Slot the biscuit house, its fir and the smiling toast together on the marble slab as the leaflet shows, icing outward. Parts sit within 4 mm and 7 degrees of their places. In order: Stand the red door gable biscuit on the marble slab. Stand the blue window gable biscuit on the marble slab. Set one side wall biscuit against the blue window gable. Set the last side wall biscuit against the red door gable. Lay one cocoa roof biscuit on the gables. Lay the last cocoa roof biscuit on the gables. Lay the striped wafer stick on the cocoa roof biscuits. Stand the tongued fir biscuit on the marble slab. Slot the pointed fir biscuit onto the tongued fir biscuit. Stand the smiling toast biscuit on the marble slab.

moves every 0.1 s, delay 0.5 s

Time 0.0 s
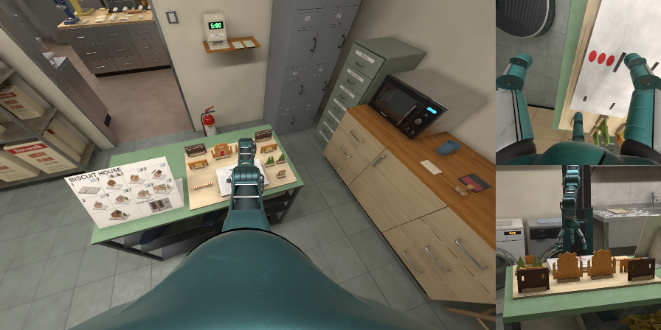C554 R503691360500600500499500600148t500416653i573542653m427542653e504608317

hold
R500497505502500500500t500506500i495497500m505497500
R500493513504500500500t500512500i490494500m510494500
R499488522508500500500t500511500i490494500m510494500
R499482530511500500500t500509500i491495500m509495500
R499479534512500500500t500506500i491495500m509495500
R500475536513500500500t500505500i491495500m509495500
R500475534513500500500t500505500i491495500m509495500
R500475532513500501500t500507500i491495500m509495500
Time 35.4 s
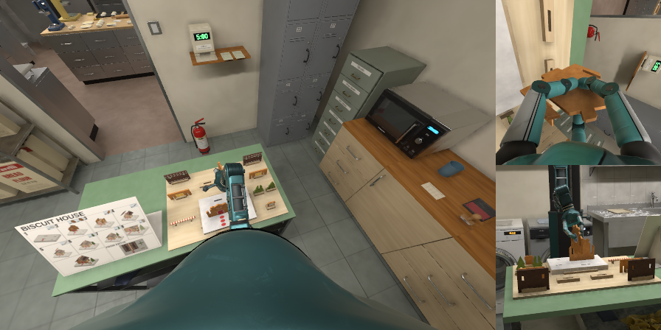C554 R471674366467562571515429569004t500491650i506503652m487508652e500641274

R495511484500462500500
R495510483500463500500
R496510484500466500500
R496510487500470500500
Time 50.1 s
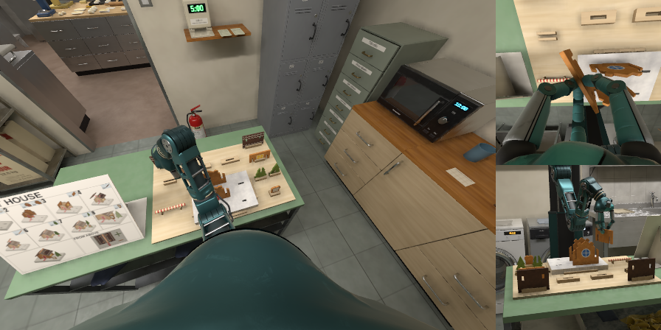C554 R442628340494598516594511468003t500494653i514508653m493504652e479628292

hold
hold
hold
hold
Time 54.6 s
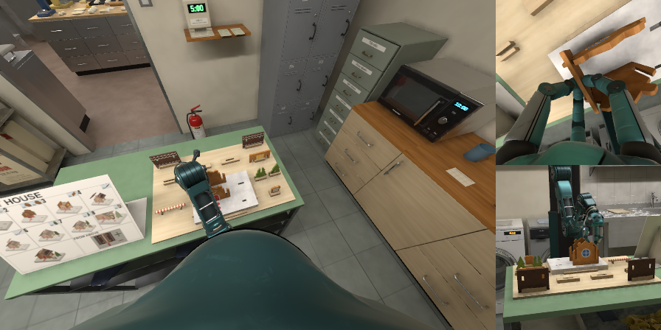C554 R453649335500599517574511434003t500494653i514508653m493504652e489640273

R500505500
R500505500
R500506500
R500506500
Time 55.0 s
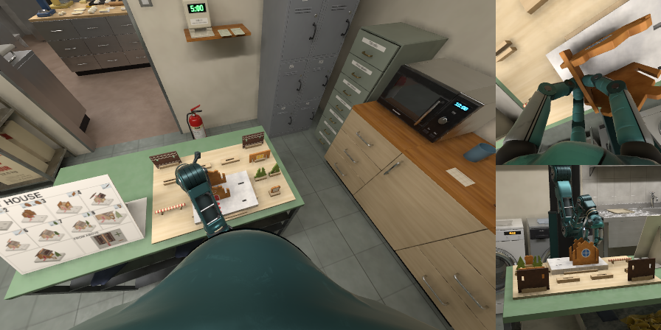C554 R453652335500599517574511434003t500494653i514508653m493504652e490641271

R500505500
R500504500
hold
hold
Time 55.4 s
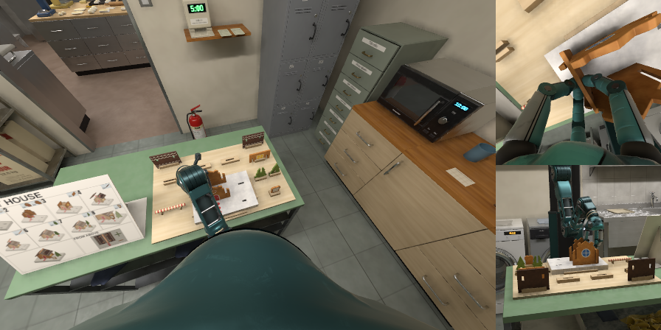C554 R453654335500599517574511434003t500494653i514508653m493504652e491641269

Rt500508496i491495495m508495495
Rt500503499i497498499m503498499
Rt500499500i501500500m499500500
Rt500499500m499501500
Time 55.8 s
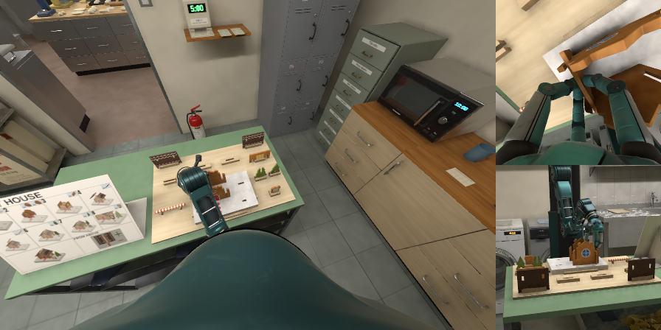C554 R453656335500599517574511434003t500494653i514508653m493504652e491642268

Rt500498499i501501499m498501499
Rt500498499i502501499m498501499
Rt500492500i505503500m495503500
Rt500487500i507504500m493504501
Rt500490500i504502500
Rt500496500i501500500
R500498500i497499500m498501500
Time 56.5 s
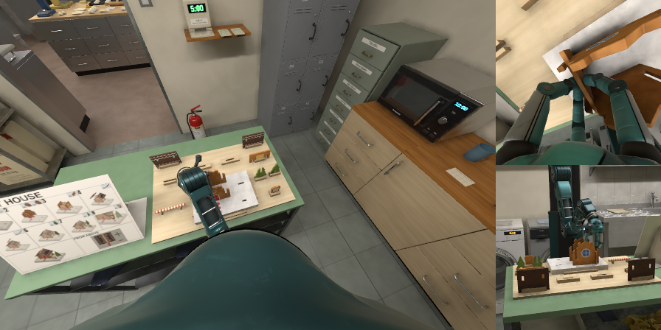C554 R453656335500599517574511434008t500492652i516509653m491505652e491642268

R500489498i496498500
R500478497t500496500i499500500m496502500
R500465498t500496500i501501500
R501456501500499498500m497502500
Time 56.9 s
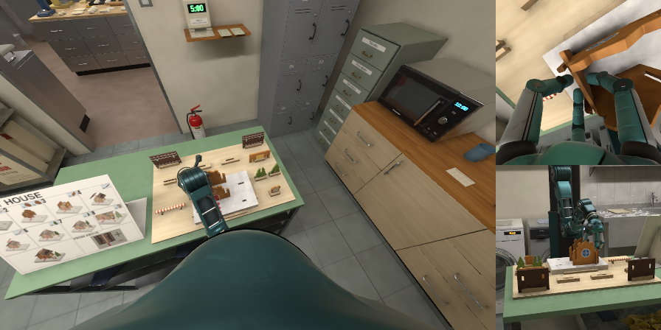C554 R453656335500599517574511434024t500481652i521512652m485508652e491642268

R509457514503495491500
R519465528507491484500
R528477539509488477500
R533487543509485473500
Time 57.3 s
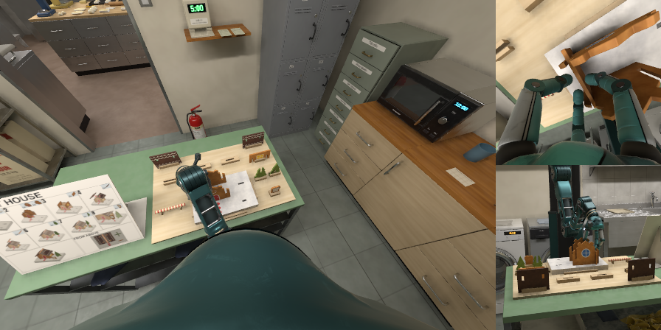C554 R453651334500599517574511434024t500480652i518511652m483510652e490641270

R534492545508483471500
R534492545507481470500
R532491545505479469500
R529491543503479469500
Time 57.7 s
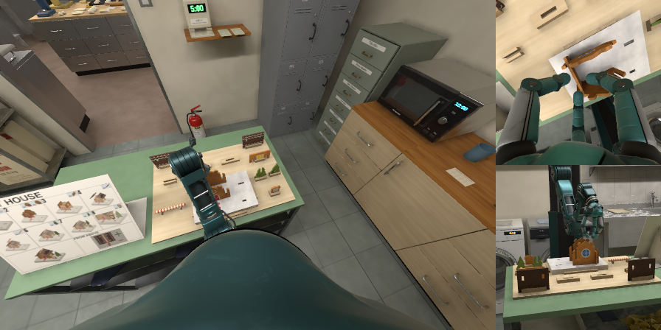C554 R459633342514596525581503441030t500476652i520512652m480512652e482632287

R526490542501478469500
R524490540499477470500
R521491539498476471500
R518492537496476472500
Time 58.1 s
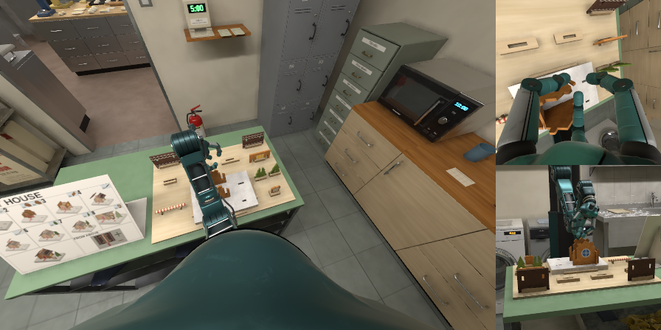C554 R473629359541582539588476459030t500476652i520512652m480512652e482629292

R516495534494476473500
R514497532492475473500
R512500530489475474500
R509502528488475475500
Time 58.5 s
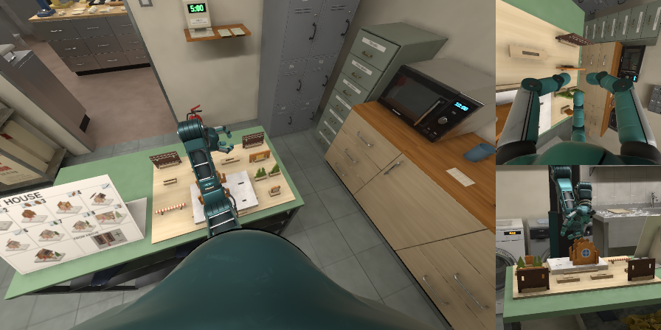C554 R485625378558559556577438487030t500476652i520512652m480512652e483625298

R509505525486475476500
R508509521485475477500
R508511518483475479500
R509514514482475480500
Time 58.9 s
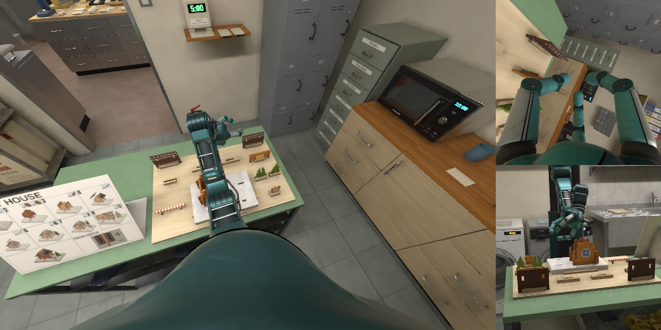C554 R492622393555542573545412516030t500476652i520512652m480512652e485621303

R510516510480475481500
R510519506479475482500
R511519502478476483500
R513521497476476484500
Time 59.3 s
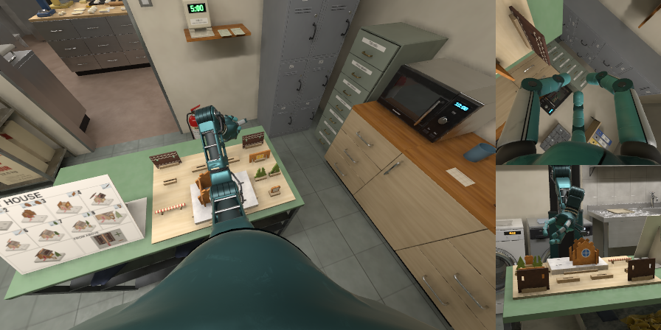C554 R496624404541540582501410543030t500476652i520512652m480512652e488616309

R515521493475476485500
R517521489474477486500
R518519484474478488500
R520517481473478489500
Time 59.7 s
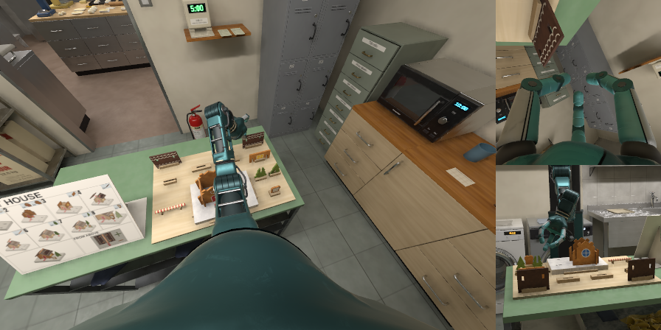C554 R500631409523555580459431559030t500476652i520512652m480512652e491612313

R521515477471478490500
R522512475471479491500
R522509474473482493500
R520508477477485495500
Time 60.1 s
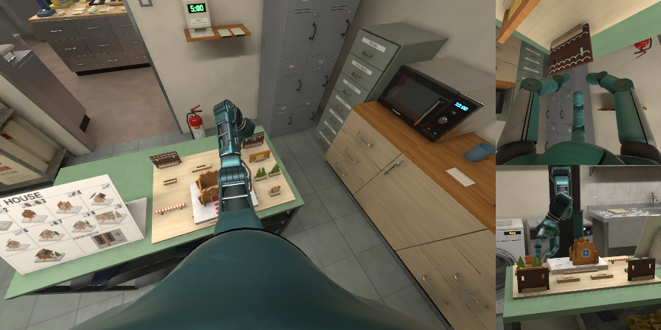C554 R506641406512578562426466558030t500476652i520512652m480512652e494607317

R513512486486491497500
R506516496
R501512500499499499500
hold
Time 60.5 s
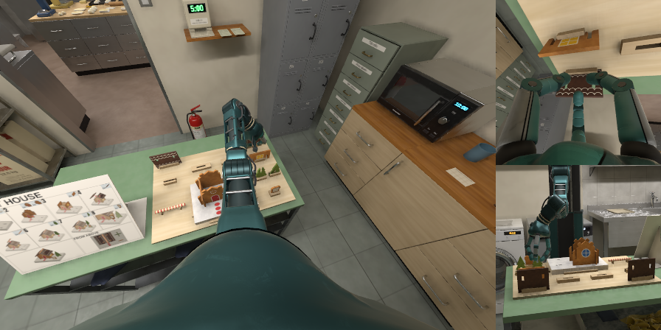C554 R515648395510595529407498537030t500476652i520512652m480512652e498602320

hold
hold
hold
R501508501
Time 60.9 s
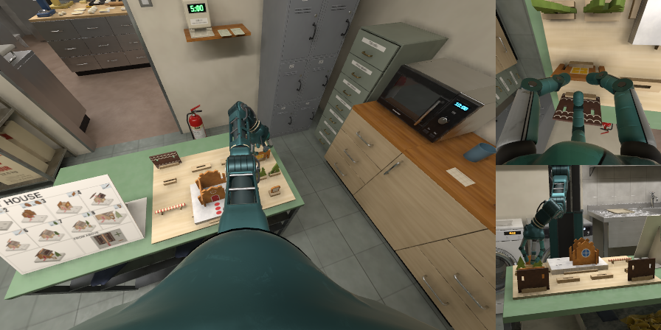C554 R521653388512599509403510523030t500476652i520512652m480512652e500600322

R502516502
R502518502
R502514501
R501508500
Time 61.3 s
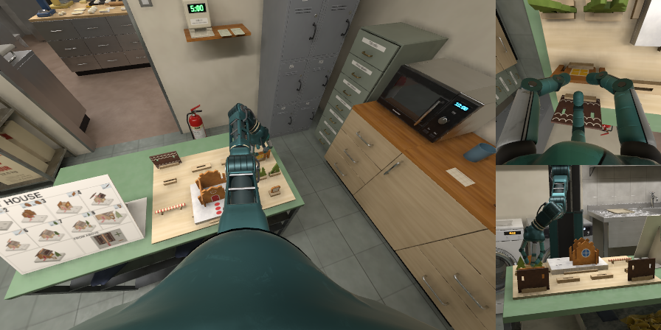C554 R521654389512599508403510522030t500476652i520512652m480512652e500600322

hold
R500500500
Rt500503500i498499500m502499500
Rt500505500i496497500m504498500
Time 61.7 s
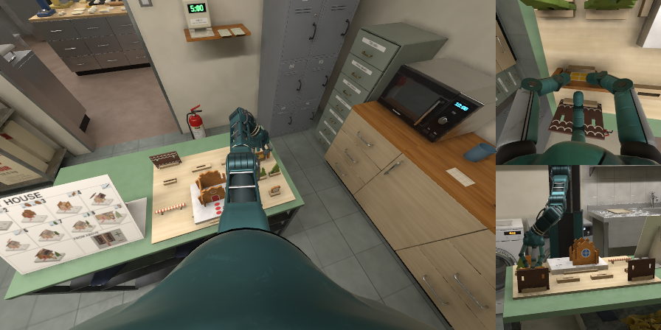C554 R521660389512599508403510522030t500476652i520512652m480512652e500598323

Rt500505500m504498500
Rt500505500i495497500m504497500
Rt500505500i495497500m504497500
Rt500505500i495497500m504497500
Rt500505500i495497500m505497500
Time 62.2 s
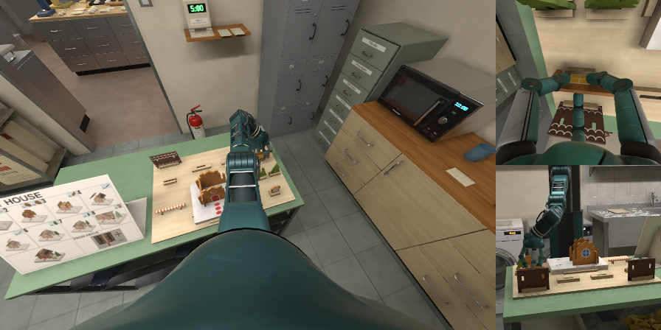C554 R521662389512599508403510522029t500477652i520511652m480511652e500597323

Rt500505500i495497500m505497500
Rt500505500i495497500m500500499
Rt500506499i500500499m500500499
Rt500506499
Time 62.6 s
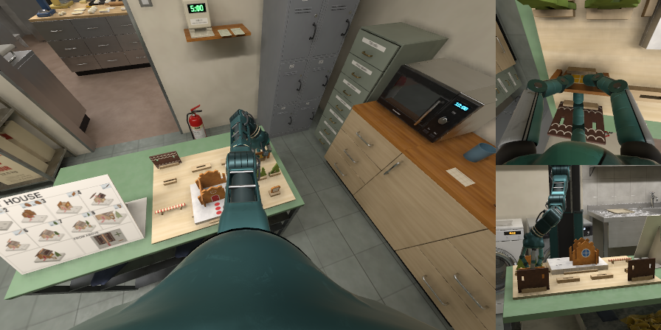C554 R521662389512599508403510522017t500484653i514508653m485509653e500597323

Rt500502499i496497498m505497498
Rt500504497i491495496m510494495
Rt500507496i487493494m514492493
Rt500508495m514492492
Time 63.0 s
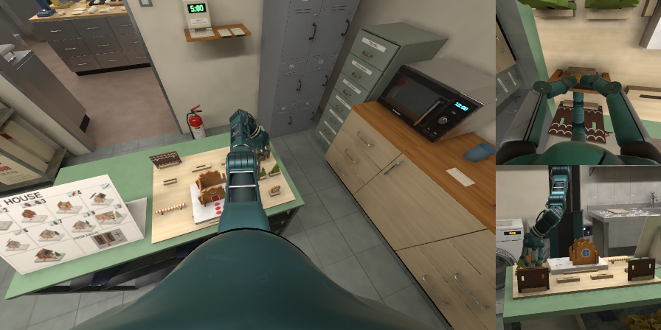C554 R521661389512599509403510522008t500489653i510506654m487508654e500597323

Rm513492493
Ri490494494
hold
hold
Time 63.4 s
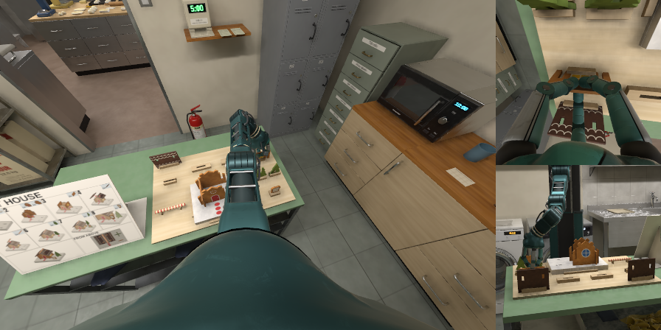C554 R521662389512599508403510522005t500492652i508504652m486508653e500597323

R500497500
R500491500e500491500
R500484500e500482500
R500481500e500479500
R500486499e500486500
Re500494500
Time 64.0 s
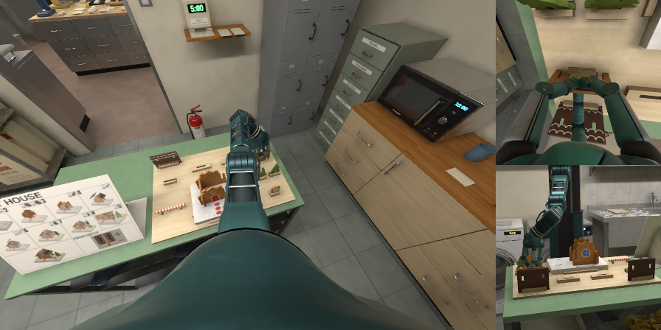C554 R521662389512599508403510522003t500492652i506504652m487508653e500597323

hold
hold
hold
hold
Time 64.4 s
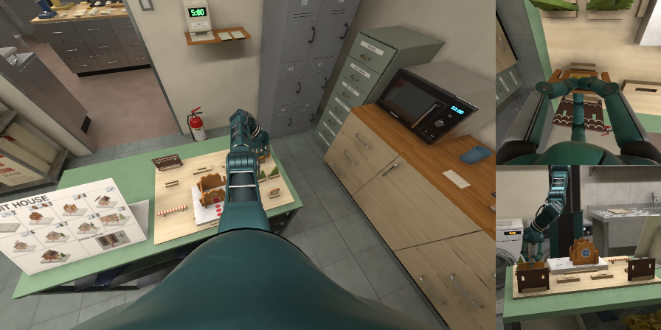C554 R521661389512599509403510522003t500492652i506504652m487508653e500598323

R499487499
R497476498500498500500
R491478493500491501500
R485486486500484501500
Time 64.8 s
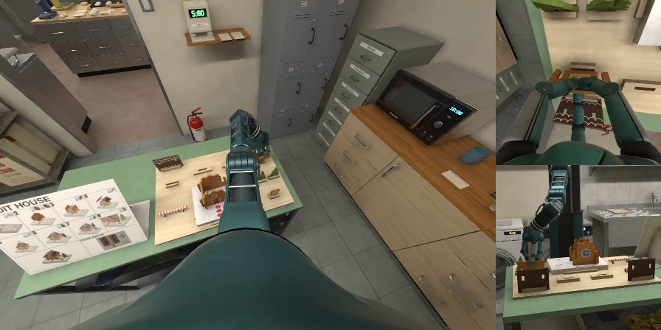C554 R521662389512599508403510522003t500492652i506504652m487508653e500597323

R481489481500481501500
R478488478500478501500
R474487472499473501500
R471485466499469501500
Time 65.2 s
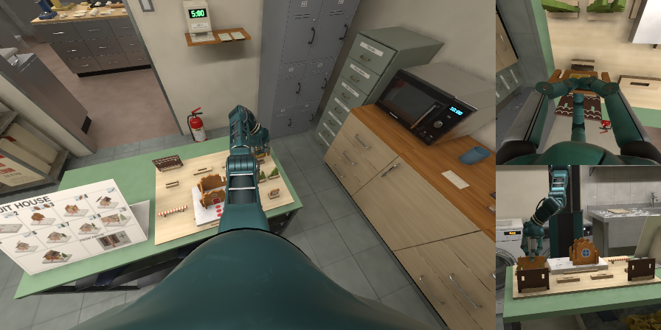C554 R520655389512599509402510520003t500492652i506504652m487508653e500600322

R469483462499466501500
R468482460500464501500
R467483460500463501500
R467483461499462500500
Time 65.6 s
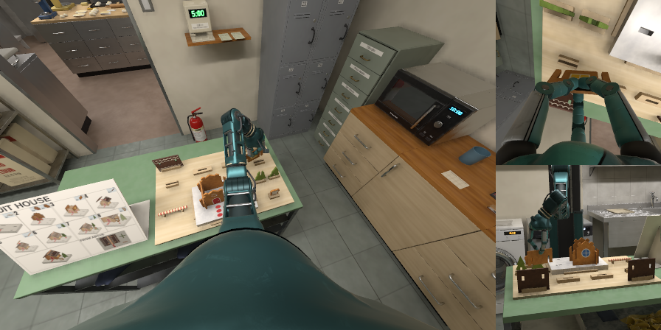C554 R512650380507599512401508489003t500492652i506504652m487508653e497615311

R468482462500462500500
R470483464500464500500
R473486467499468500500
R477492473499474500500
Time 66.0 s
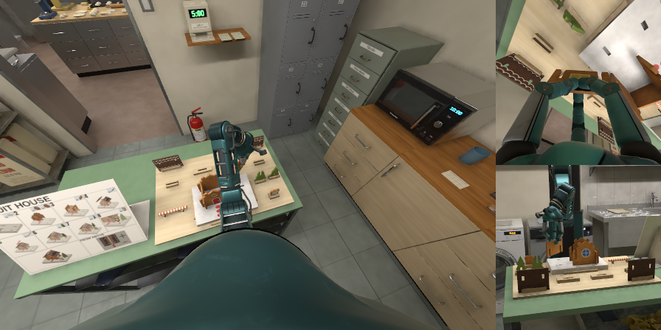C554 R498643364500599514419508443003t500492652i506504652m487508653e494628298

R486504484499484501500
R495513495
R500511500
R500504501
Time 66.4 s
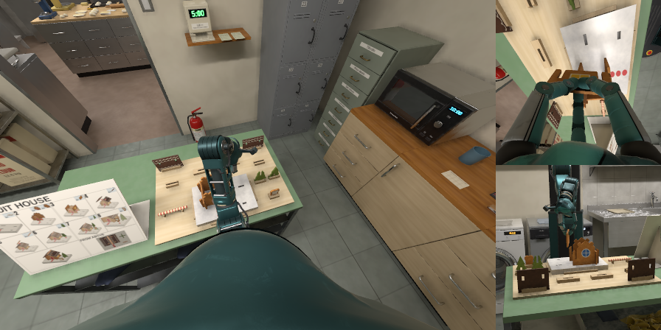C554 R485636348494599512460509409003t500492652i506504652m487508653e492633289

hold
hold
hold
hold
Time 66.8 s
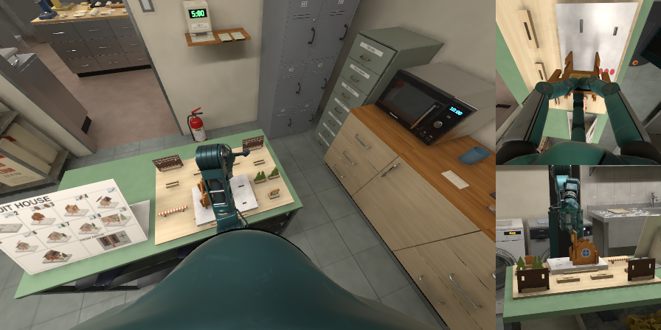C554 R480638342491599510478508403003t500492652i506504652m487508653e492636284

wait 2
R501502500
R501504500
R501504500
R501504500
R501505500
R500505500
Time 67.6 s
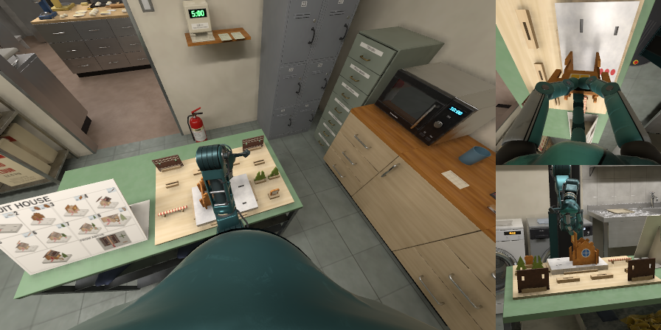C554 R480638342491599510478508403003t500492652i506504652m487508653e492636283

R500505500
R500505500
R500505500
R500505500
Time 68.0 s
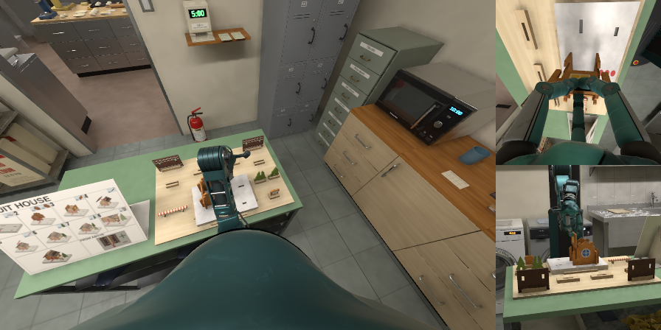C554 R480640342491599510478508403003t500492652i506504652m487508653e493637282

R500506500
R500506500
R500505500
R500505500
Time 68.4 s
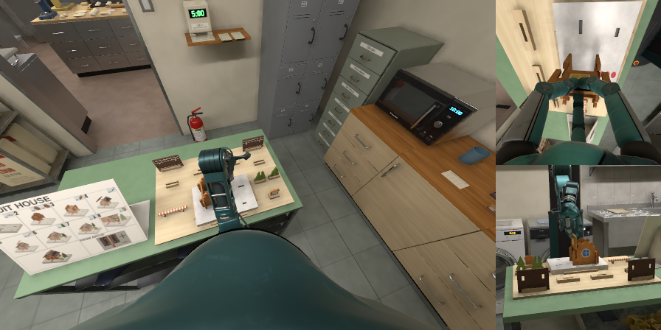C554 R480642342491599510478508403003t500492652i506504652m487508653e493638280

R500506500
R500506500
R500505500
R500505500
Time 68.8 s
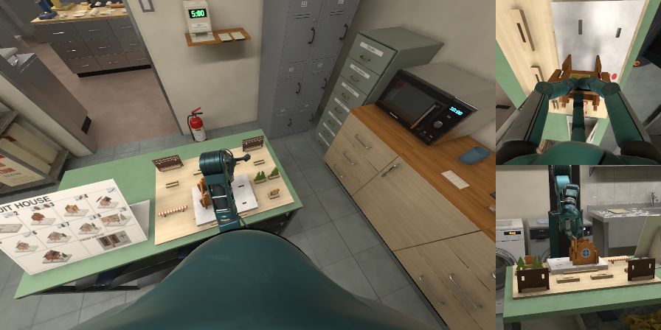C554 R480645343491599510478508403003t500492652i506504652m487508653e494639279

R500505500
R500505500
R500505500
R500505500
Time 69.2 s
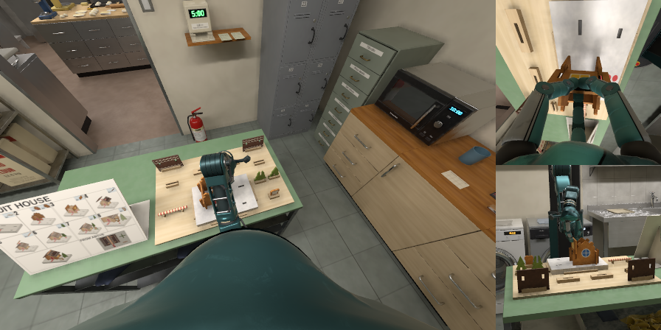C554 R480647343491599510478508403003t500492652i506504652m487508653e495640277

R500506500
R500506500
R500505499
R500506500
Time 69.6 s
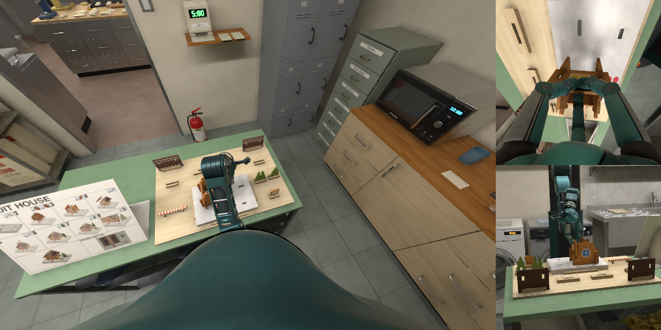C554 R480650343491599510478508403003t500492652i506504652m487508653e495640275

R500507501
R500509501
R500508501
R500507501
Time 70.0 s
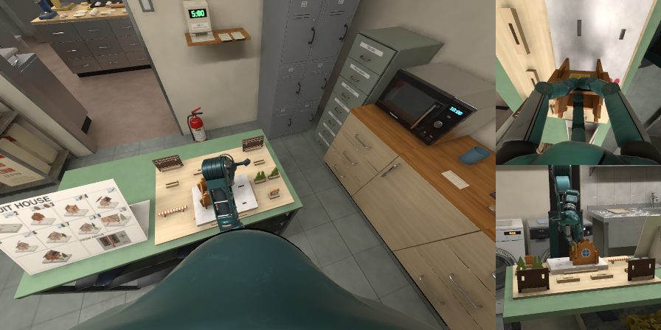C554 R480652343491599510478508403003t500493651i506504652m487508653e496641274

R500507500
R500508500
R500508500
R500508501
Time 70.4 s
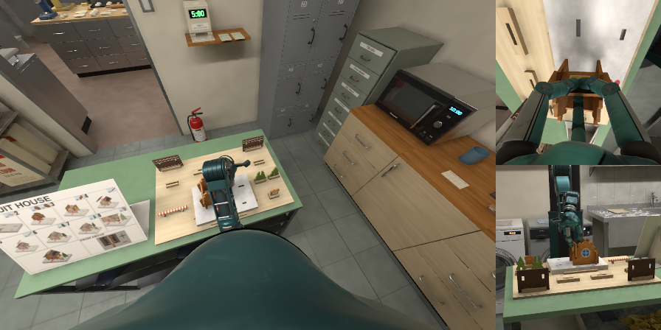C554 R480654343491599510478508403003t500493651i506504651m487508653e496641272

R500508501
R500506501
R500505500
R500505499
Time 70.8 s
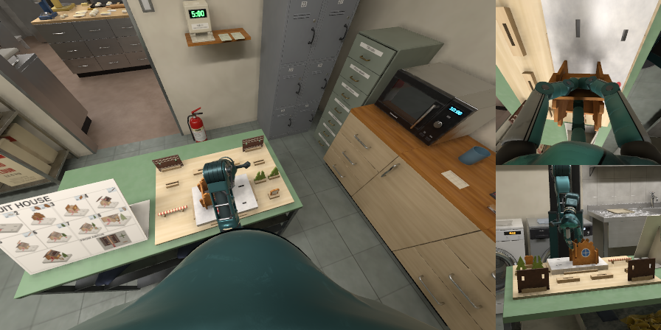C554 R480656343491599510478508403003t500493651i506503651m487508653e496642271

R500505499
R500506500
R500506500
R500505500
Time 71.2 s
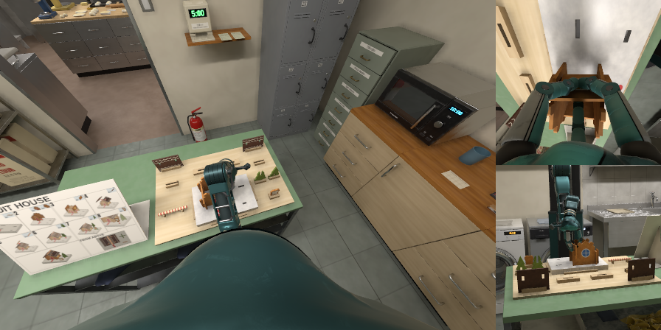C554 R480659343491599510478508403003t500493651i506503651m487508653e497642269

hold
hold
hold
R500500501498500500500
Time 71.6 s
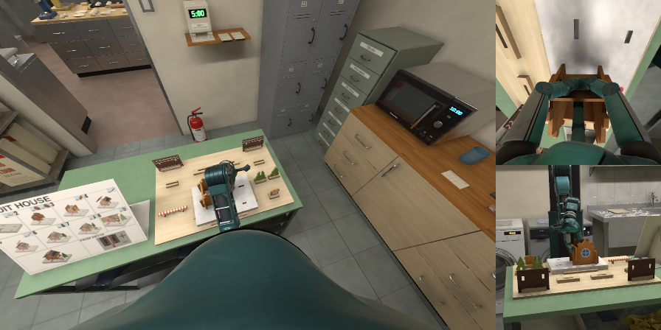C554 R480661343491599510478508403003t500493651i506503651m487508653e497643268

R500500502496500499500
R499500503494501499500
R499500503494501499500
R500501502495500500500
R500502501
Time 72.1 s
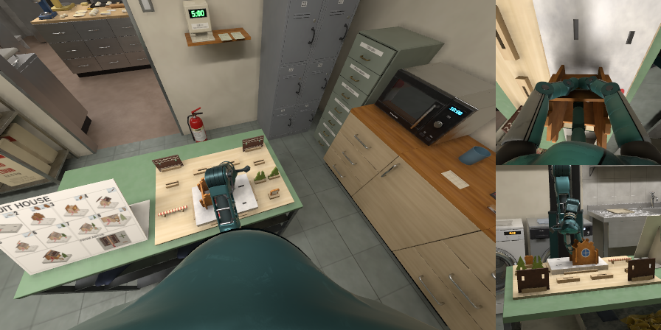C554 R480663343491599510478508403003t500493651i506503651m487508653e498643267

R500503500
R500503500
R500502500
R500501500
